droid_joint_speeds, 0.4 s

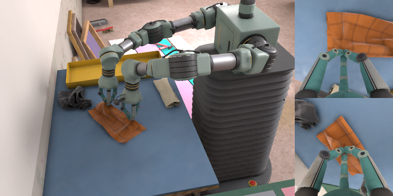R joints 85 -2 -85 40 -128 94 43, 672 14 63, 16 10 -98, -86 50 -9, 0, tips 0 -7 147, 8 3 147, -7 6 147. L joints 106 20 -123 87 -105 76 20, 577 141 62, 13 10 -99, 92 -37 9, 0, tips 0 5 147, 7 -6 146, -7 -5 147. Torso joints 311. Base. Camera 619 1151 961, -10 -78 -62, -98 16 -5

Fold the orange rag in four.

[-0.07, -0.01, -0.09, -0.04, 0.00, 0.06, -0.04, 0.93, 0.000, 0.000, 0.000, 0.000, 0.000, 0.000, 0.000, 0.000, 0.000, -0.17, 0.03, 0.08, -0.11, 0.16, -0.03, -0.16, 0.93, 0.000, 0.000, 0.000, 0.000, 0.000, 0.000, 0.000, 0.000, 0.000, 0.000, 0.000, 0.000, 0.000]
